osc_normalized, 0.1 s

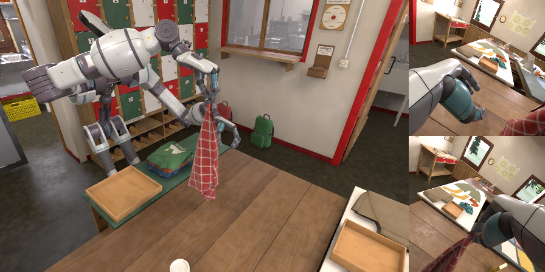R 892 -58 606, 20 3 -98, 97 13 20, 0, tips 19 51 153, 30 64 155, 6 61 153. L 819 186 265, 47 -67 -58, -82 -57 1, 44, tips 22 -26 154, 30 -90 155, 6 -90 154. Base. Camera 1380 -661 902, -56 66 -51, 76 65 2

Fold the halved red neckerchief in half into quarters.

[0.000, 0.000, 0.000, 0.000, 0.000, 0.000, 1.00, 0.000, 0.000, 0.000, 0.000, 0.000, 0.000, 0.000, 0.000, 0.000, 0.000, 0.000, 0.000, 0.000, 0.000, 0.000, 0.27, 0.000, 0.000, 0.000, 0.000, 0.000, 0.000, 0.000, 0.000, 0.000, 0.000, 0.000, 0.000]
